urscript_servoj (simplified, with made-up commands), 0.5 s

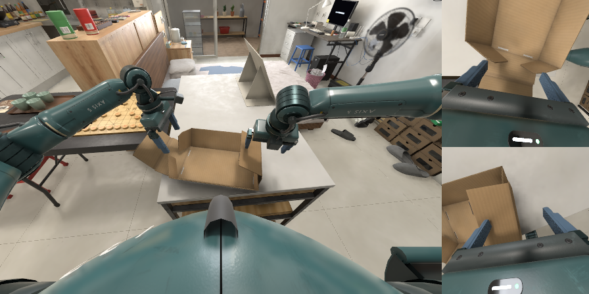R joints 103 43 -109 120 -104 74 89, 440 -149 139, 30 -1 -95, -15 -99 -4, 110. L joints 70 42 -64 95 -95 95 -46, 487 178 137, -3 -20 -98, -100 10 1, 110. Torso joints 360. Base. Head 0 48. Camera 108 0 506, 67 0 -74, 0 -100 0
right: servoj([1.8014, 0.7455, -1.8941, 2.1010, -1.8152, 1.2889, 1.5527])
right: rq_move(0)
left: servoj([1.2185, 0.7339, -1.1200, 1.6516, -1.6634, 1.6623, -0.8105])
left: rq_move(0)
set_torso([0.360])
set_base([0.000, 0.000, 0.0000])
set_head([0.0005, 0.8361])

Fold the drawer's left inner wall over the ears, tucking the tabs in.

right: servoj([1.8009, 0.7437, -1.8980, 2.0989, -1.8155, 1.2934, 1.5501])
left: servoj([1.1962, 0.7276, -1.1309, 1.6389, -1.6723, 1.6392, -0.8732])
